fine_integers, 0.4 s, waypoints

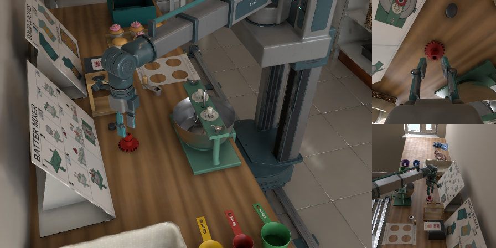R 691 429 78, 0 0 -100, -72 -70 0, 36. Base. Camera 784 1358 885, -22 -72 -65, -96 28 1
69052,42909,7769,-28910,12189,27,3559,0,0,0

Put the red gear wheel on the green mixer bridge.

68957,42809,4511,-28890,12229,10,3561,1,-21,0
